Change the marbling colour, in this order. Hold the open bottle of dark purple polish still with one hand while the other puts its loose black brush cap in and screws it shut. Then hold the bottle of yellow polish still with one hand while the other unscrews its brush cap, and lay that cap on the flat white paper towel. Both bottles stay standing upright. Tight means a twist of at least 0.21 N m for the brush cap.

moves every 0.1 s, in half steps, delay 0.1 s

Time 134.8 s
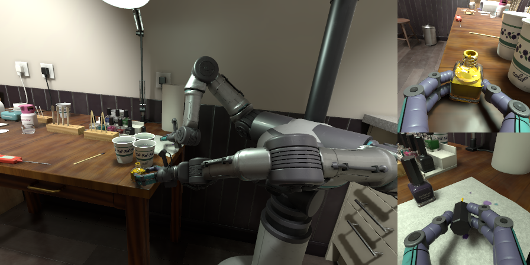C517 R470569434444532577580495560012t500484596i508508597m492507596e503503421 L464573367405524521522500598025t500521595i508485595m492485595e542537326

R493518503t500510496m500493497
R500514500
R500510500500500500500
hold
R498502499 Li500529483m500529483
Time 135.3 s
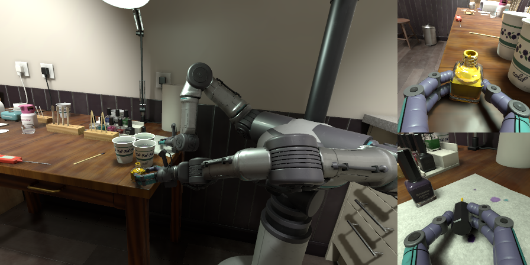C517 R468573435442529576580500561012t500485596i508509597m492508596e499508420 L464573367405524521522500598025t500521595i508485595m492485595e542537326

hold
hold
hold
hold
hold
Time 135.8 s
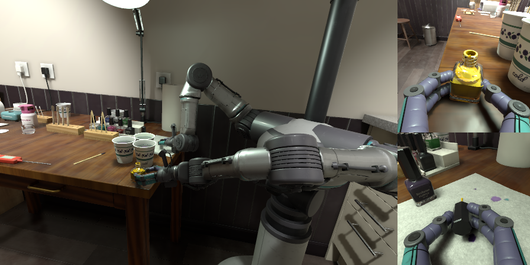C517 R468573435442529576580500561012t500485596i508509597m492508596e499508420 L464573367405524521522500598025t500521595i508485595m492485595e542537326

hold
hold
hold
hold
hold
